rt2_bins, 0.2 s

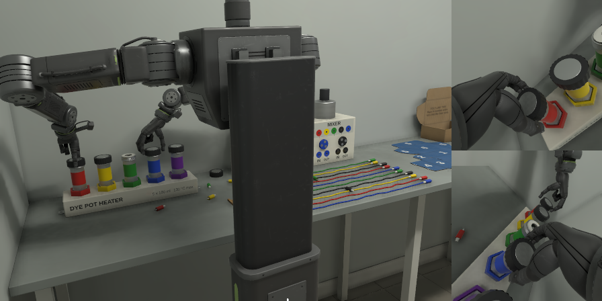R 490 146 178, 0 -1 -100, 2 100 -1, 62, tips 13 2 105, 20 76 106, 5 77 106, -8 33 53, -18 33 48. L 498 410 177, -2 0 -100, -100 10 2, 62, tips 13 -2 104, 20 -77 105, 5 -77 105, -8 -34 52, -18 -32 47. Base. Camera -825 452 528, 88 -40 -27, -43 -90 -4

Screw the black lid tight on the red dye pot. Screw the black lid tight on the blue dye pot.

0 128 128 128 129 128 197 61 128 128 128 128 128 128 128 128 128 128 128 129 129 127 130 128 128 128 128 127 198 59 128 128 128 128 128 128 128 128 128 128 128 129 128 128 128 128 128 128
